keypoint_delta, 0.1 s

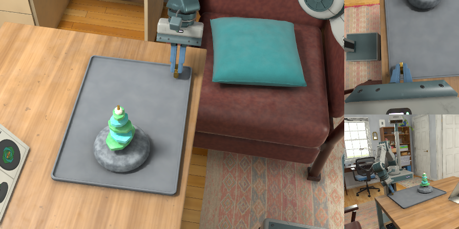R 48 824 799, -4 92 -38, -99 0 12, 8. Camera 1747, 3 79 61, 100 -4 0

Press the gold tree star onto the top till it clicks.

R490466478488500502503500501
